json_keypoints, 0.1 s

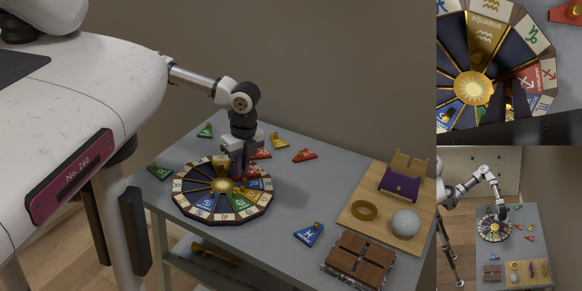R 583 -223 921, 0 0 -100, 78 -62 0, 11. Base. Camera -270 -455 1609, 78 27 -57, 34 -94 1
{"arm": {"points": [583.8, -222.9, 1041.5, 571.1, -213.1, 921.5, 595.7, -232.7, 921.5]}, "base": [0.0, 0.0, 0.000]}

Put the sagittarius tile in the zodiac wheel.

{"arm": {"points": [582.7, -222.5, 1033.5, 574.5, -216.2, 913.5, 590.5, -228.9, 913.5]}}
